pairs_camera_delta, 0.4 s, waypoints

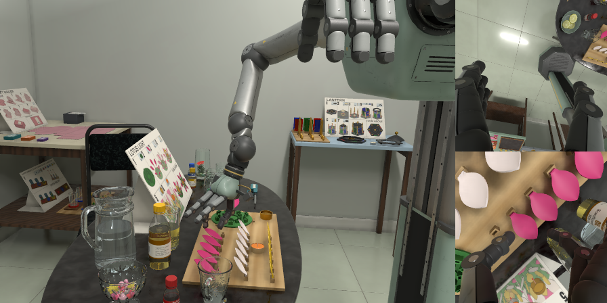R -40 210 1146, -36 93 3, -60 -21 -77, 49, tips 0 -34 145, 23 102 129, 0 32 147, -23 100 132. L 106 -110 412, -3 97 22, -13 -22 97, 126, tips 0 76 145, 23 -74 147, 0 -74 147, -23 -74 147. Base. Camera 530, 3 -97 -22

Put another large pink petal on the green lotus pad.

R: position x=+0 y=+24 z=+6 grip=+1 thumb thumb_x=+0 thumb_y=-1 thumb_z=+0 index index_x=+0 index_y=+0 index_z=+0 ring ring_x=+0 ring_y=+3 ring_z=-3 | L: position x=+0 y=+0 z=+0 | base forward=+0 left=+0 turn_left=+0.0
